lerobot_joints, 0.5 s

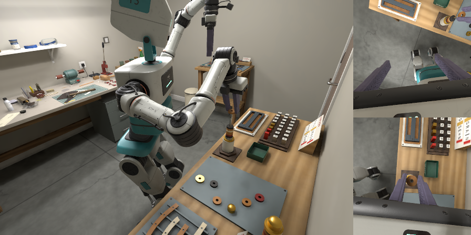R joints 87 38 -59 108 -87 97 11, 457 -94 238, 19 32 -93, 86 -51 0, 31. L joints 160 29 -116 87 147 -107 52, 337 160 439, 0 0 -100, 0 -100 0, 128. Torso joints 336. Base. Camera 389 -832 604, -22 85 -49, 97 22 -5
{"right_j1.pos": 87.5, "right_j2.pos": 37.9, "right_j3.pos": -58.8, "right_j4.pos": 108.0, "right_j5.pos": -86.9, "right_j6.pos": 97.3, "right_j7.pos": 10.6, "right_grip.pos": 24, "left_j1.pos": 159.6, "left_j2.pos": 29.0, "left_j3.pos": -116.3, "left_j4.pos": 86.6, "left_j5.pos": 147.4, "left_j6.pos": -107.5, "left_j7.pos": 52.3, "left_grip.pos": 100, "t1.pos": 335.9, "forward.pos": 0.0, "left.pos": 0.0, "turn_left.pos": 0.0}

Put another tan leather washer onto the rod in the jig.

{"right_j1.pos": 85.3, "right_j2.pos": 38.7, "right_j3.pos": -59.6, "right_j4.pos": 109.6, "right_j5.pos": -88.6, "right_j6.pos": 95.4, "right_j7.pos": 10.6, "right_grip.pos": 16, "left_j1.pos": 159.6, "left_j2.pos": 29.1, "left_j3.pos": -116.3, "left_j4.pos": 86.6, "left_j5.pos": 147.4, "left_j6.pos": -107.5, "left_j7.pos": 52.3, "left_grip.pos": 100, "t1.pos": 335.9, "forward.pos": -0.1, "left.pos": 0.0, "turn_left.pos": 0.0}
